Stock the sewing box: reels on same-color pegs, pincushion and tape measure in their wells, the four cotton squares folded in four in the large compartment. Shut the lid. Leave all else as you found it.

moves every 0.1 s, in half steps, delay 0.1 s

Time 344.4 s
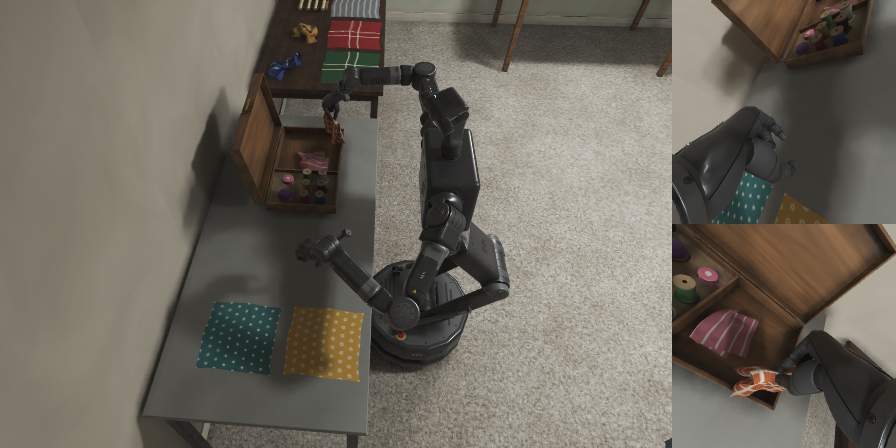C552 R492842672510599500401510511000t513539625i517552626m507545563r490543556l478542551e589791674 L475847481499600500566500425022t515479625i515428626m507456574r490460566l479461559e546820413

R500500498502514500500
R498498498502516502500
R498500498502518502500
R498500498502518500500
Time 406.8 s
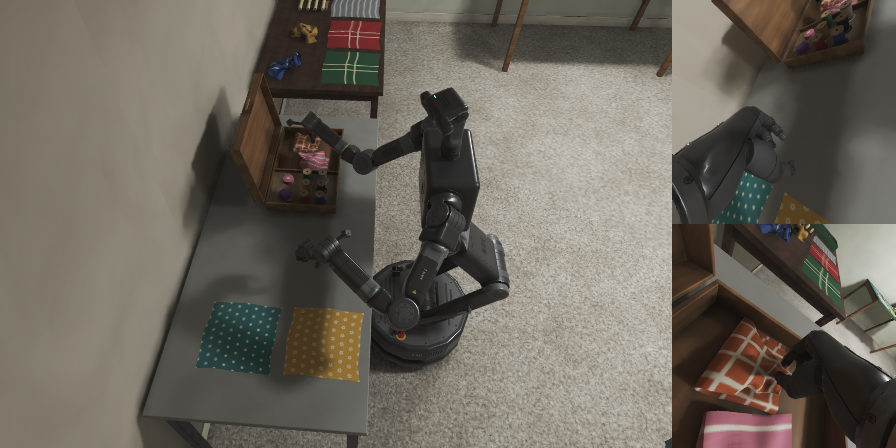C552 R469875673499600499514501599000t516542622i517557624m507545562r490543556l478542551e527842602 L474847481500600500566500425022t515479625i515428626m507456574r490460566l479461559e546820413

R498468502502500498500
R498468502
R498472502
R500478502
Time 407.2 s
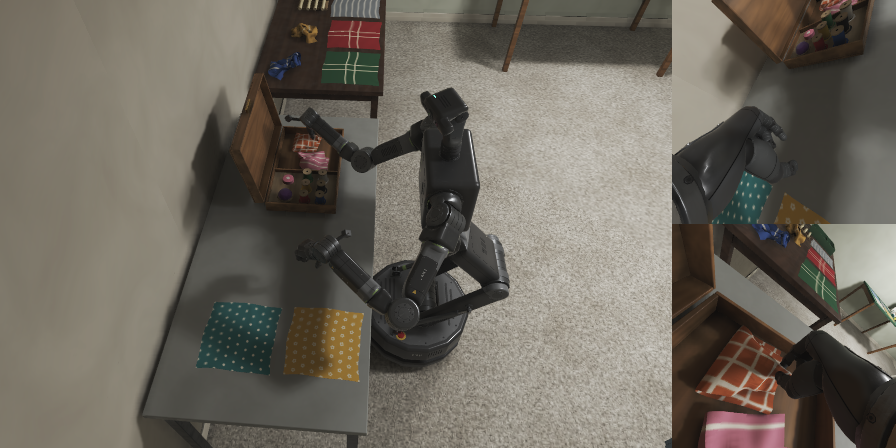C552 R468869674501600500514500599000t516542622i517557624m507545562r490543556l478542551e525840602 L474847481500600500566500425022t515479625i515428626m507456574r490460566l479461559e546820413

R502486502
R502492502
hold
hold
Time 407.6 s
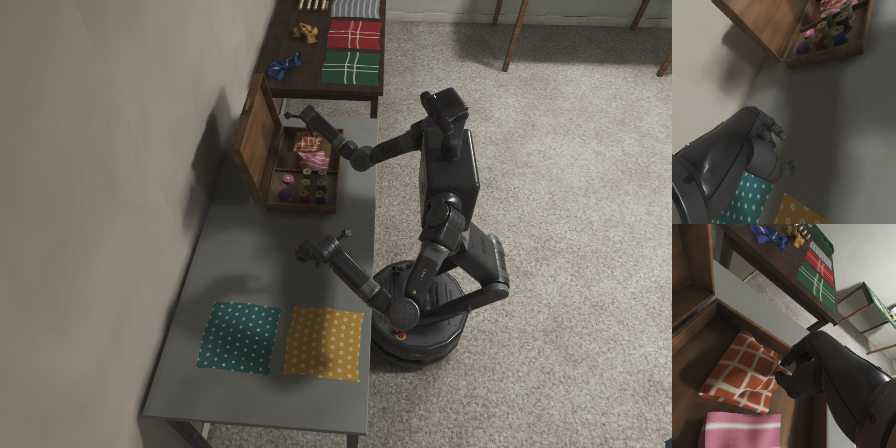C552 R468867674501600500514500599000t516542622i517557624m507545562r490543556l478542551e525839602 L474847481500600500566500425022t515479625i515428626m507456574r490460566l479461559e546820413

R502498500
Re488488483
Re478474464
Re472462456
R500498500e472458458
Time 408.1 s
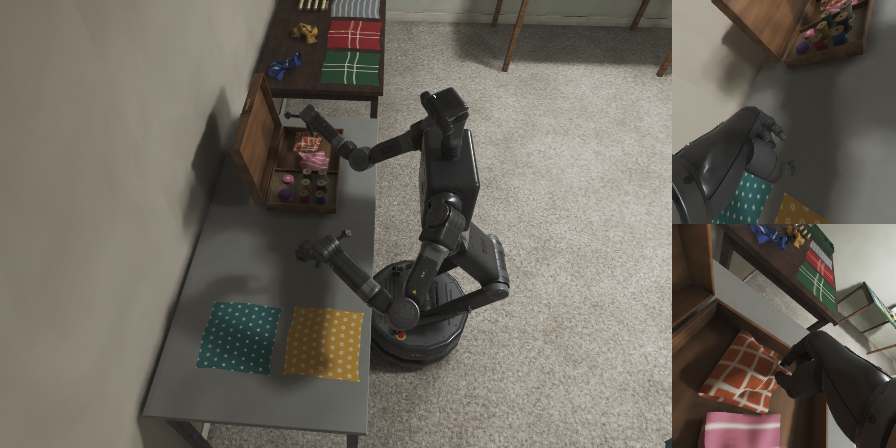C552 R468867674500600500514500599000t516542622i517557624m507545562r490543556l478542551e521835597 L474847481500600500566500425022t515479625i515428626m507456574r490460566l479461559e546820413

Re474456464
Re477454468
Re477450472
Re480448476
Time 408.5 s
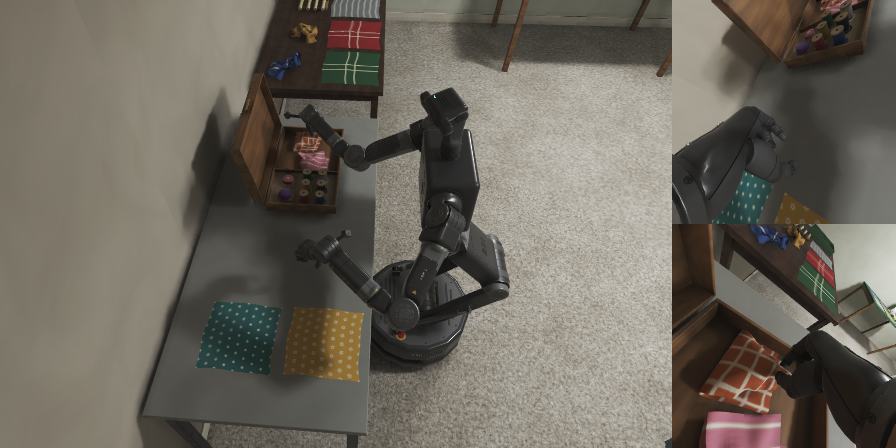C552 R468867674500600500514500599000t516542622i517557624m507545562r490543556l478542551e516825590 L474847481500600500566500425022t515479625i515428626m507456574r490460566l479461559e546820413

Re480446480
Re483444486
Re485444489
Re487444493
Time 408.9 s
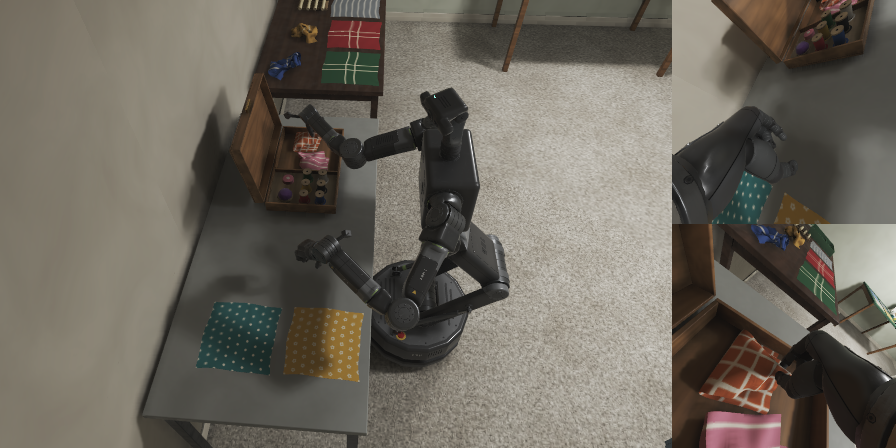C552 R468867674500600500514500599000t516542622i517557624m507545562r490543556l478542551e513814587 L474847481500600500566500425022t515479625i515428626m507456574r490460566l479461559e546820413

Re488446497
Re490444501
Re493448507
hold
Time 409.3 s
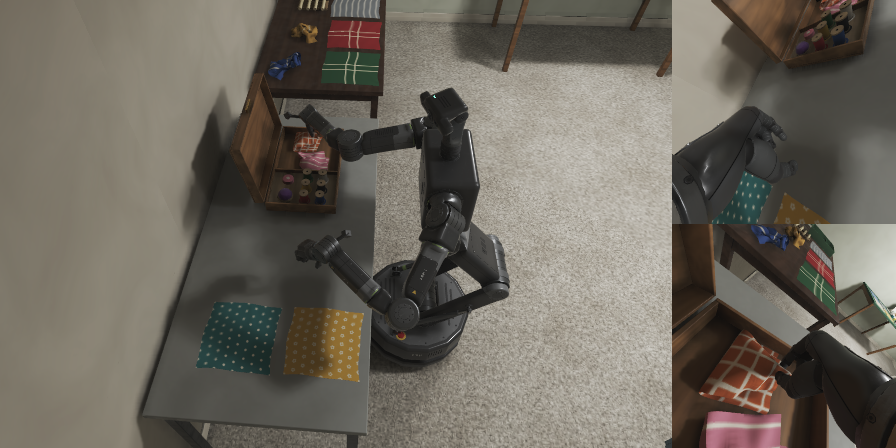C552 R468867674500600500514500599000t516542622i517557624m507545562r490543556l478542551e510802587 L474847481500600500566500425022t515479625i515428626m507456574r490460566l479461559e546820413

hold
hold
hold
hold
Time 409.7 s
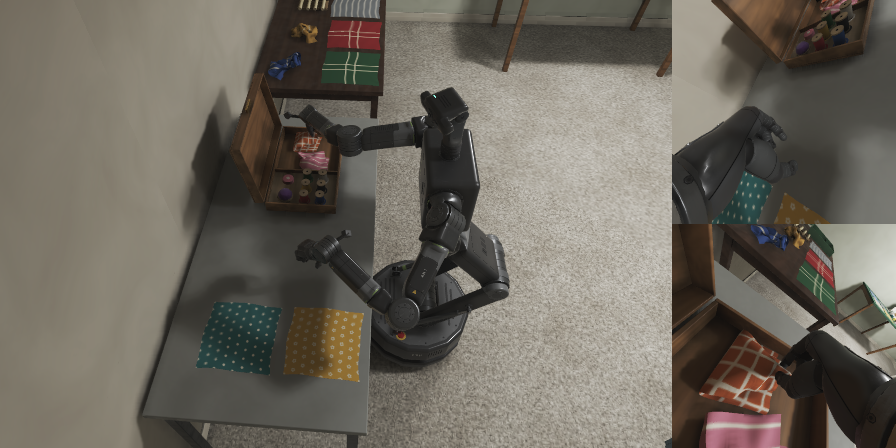C552 R468867674500600500514500599000t516542622i517557624m507545562r490543556l478542551e510801587 L474847481500600500566500425022t515479625i515428626m507456574r490460566l479461559e546820413

R504498498e498492498
R504498496e500490496
R501500492504500500500e499492492
R501500488
R500502482506500499500
